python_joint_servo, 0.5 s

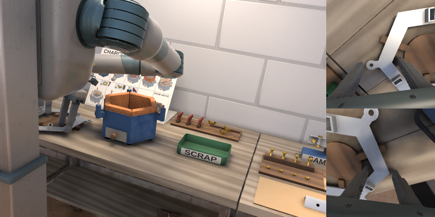R joints 69 3 -102 109 -105 74 138, 331 129 30, -21 12 -97, -51 -86 0, 59. L joints 89 58 -125 123 -112 61 41, 444 323 31, 0 0 -100, -51 -86 0, 86. Torso joints 753. Base. Camera -647 -620 589, 88 31 -35, 37 -92 11
right.servo_j([1.199, 0.049, -1.789, 1.906, -1.837, 1.295, 2.417])
right.gripper.move(0.059)
left.servo_j([1.552, 1.006, -2.180, 2.155, -1.959, 1.068, 0.722])
left.gripper.move(0.086)
torso.move(0.753)
base.move(0.000, 0.000, 0.000)

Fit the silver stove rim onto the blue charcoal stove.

right.servo_j([1.187, 0.050, -1.800, 1.898, -1.855, 1.285, 2.413])
left.servo_j([1.517, 1.007, -2.159, 2.147, -1.984, 1.067, 0.723])
torso.move(0.752)
